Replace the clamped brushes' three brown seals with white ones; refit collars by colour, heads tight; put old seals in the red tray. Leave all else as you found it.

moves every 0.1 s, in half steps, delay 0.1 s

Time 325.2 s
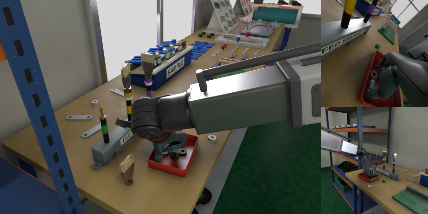C532 R508620377500600500550500587018t517523604i517576605m507535585r491531576l483531566e521562347

R532454517500506500500i500497500l500501502
R558458527502508499500l500500502
R582468537502510499500
R597478545501510497500
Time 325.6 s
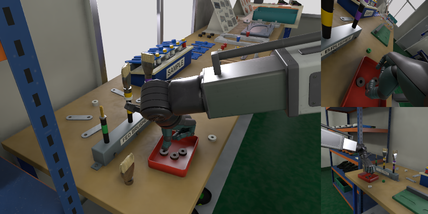C532 R516612381500600501553499585017t517523604i517573605m507536586r491531578l482532569e526556349

R604482548501512497500
R600490545502512499500
R594500542502510499500
R573514533501508497500
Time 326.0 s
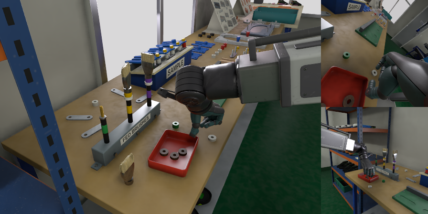C532 R540609391500600501560499580017t517523604i517573605m507536586r491531578l482532570e548552358

R546528522501506497500
R520536512502504499500
R506534506502504499500
R499524503
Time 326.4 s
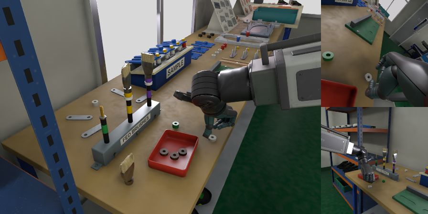C532 R546615393501600502563498578017t517523604i517573605m507536586r491531578l482532570e553556360

hold
hold
hold
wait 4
R501510502
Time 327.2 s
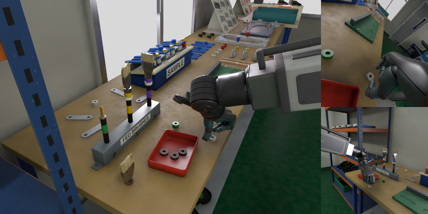C532 R546617394501600502564498577017t517523604i517573605m507536586r491531578l482532570e552558360

R501520502
R501524502
R501522502
R501520502
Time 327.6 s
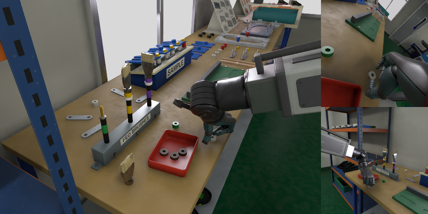C532 R546620394501600502564498577017t517523604i517573605m507536586r491531578l482532570e552561360

R499516503
R499512503
R501510502
hold
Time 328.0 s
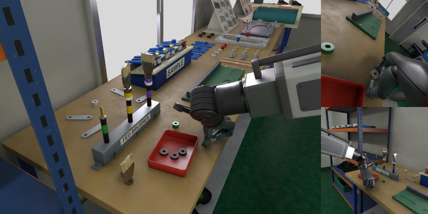C532 R546623394501600502564498577017t517523604i517573605m507536586r491531578l482532570e552564361

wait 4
Rt500503500i500497501
Rt500505500i500496501
R498504501i500495500
Ri501495500
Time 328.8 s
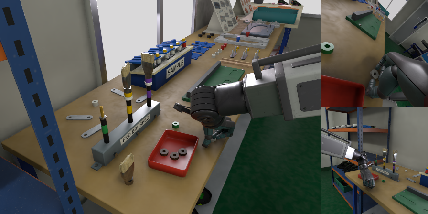C532 R547623394501600502564498577014t517525604i517572605m507536586r491531578l482532570e552564361

Rt501502500i501495500
Rt500502500i500495500
Rt500502500i500495500
Rt500502500
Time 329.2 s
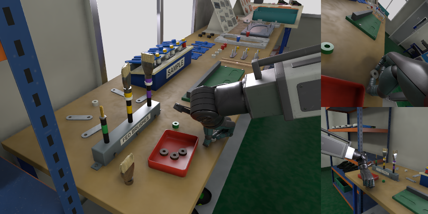C532 R547623394501600502564497577008t517529604i517568605m507536586r491531578l482532570e552564361

Rt500502500i501495500
Rt500503500
Rt500499499i500498499r500500499
Rt500500498i500497498m500499497r500499496l500500498
Rt500502498i500496498m500498496l501499497
